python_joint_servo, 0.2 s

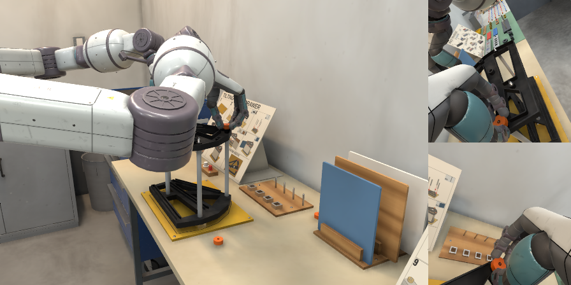R joints 102 26 -70 98 43 -100 78, 807 -18 274, 0 1 -100, 95 -31 -1, 13, tips 19 42 152, 34 76 154, 8 74 153. L joints 103 55 -72 106 104 -67 -30, 678 161 275, 0 0 -100, -23 97 0, 12, tips 23 -42 152, 34 -74 154, 8 -75 154. Torso joints 466. Base. Camera 330 -981 547, 40 87 -30, 91 -42 -1
right.servo_j([1.780, 0.451, -1.224, 1.704, 0.753, -1.742, 1.364])
right.gripper.move(0.013)
right.move_thumb(0.019, 0.042, 0.152)
right.move_index(0.034, 0.076, 0.154)
right.move_middle(0.008, 0.074, 0.153)
left.servo_j([1.803, 0.967, -1.256, 1.851, 1.810, -1.171, -0.516])
left.gripper.move(0.012)
left.move_thumb(0.023, -0.042, 0.152)
left.move_index(0.034, -0.074, 0.154)
left.move_middle(0.008, -0.075, 0.154)
torso.move(0.466)
base.move(0.000, 0.000, 0.000)

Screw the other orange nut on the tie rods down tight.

right.servo_j([1.815, 0.345, -1.255, 1.598, 0.734, -1.997, 1.716])
right.gripper.move(0.000)
right.move_thumb(0.024, 0.062, 0.145)
right.move_index(0.032, 0.066, 0.151)
right.move_middle(0.008, 0.066, 0.150)
left.servo_j([1.763, 0.863, -1.173, 1.707, 1.962, -1.423, -0.939])
left.gripper.move(0.000)
left.move_thumb(0.023, -0.061, 0.146)
left.move_index(0.032, -0.064, 0.151)
left.move_middle(0.008, -0.065, 0.150)
torso.move(0.464)
